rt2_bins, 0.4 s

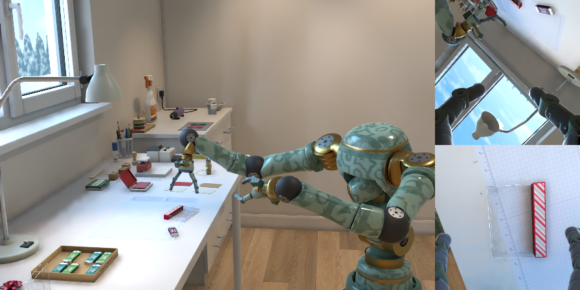R 450 -473 95, 25 15 -96, 52 -86 0, 83, tips 0 -50 96, 0 49 97. L 493 -89 197, 14 -97 -20, 74 24 -63, 33, tips 0 22 96, 0 -22 97. Camera 1321 1050 636, -54 -81 -22, -83 56 -3

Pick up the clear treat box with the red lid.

0 129 123 110 130 126 126 0 128 128 128 128 128 128 128 128 128 128 128 128 153 128 128 128 128 128 128
